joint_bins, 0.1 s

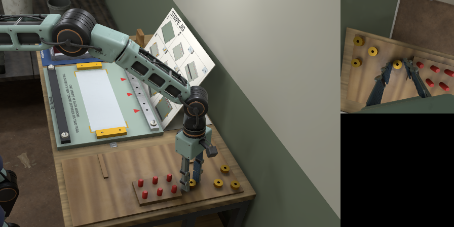R joints 25 72 0 49 -6 53 -141, 660 -312 31, 7 -12 -99, -86 -50 0, 42. Torso joints 429. Base. Camera 241 -1023 943, 32 71 -63, 94 -32 12

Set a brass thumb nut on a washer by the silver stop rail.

128 128 128 128 128 128 128 4 128 128 128 128
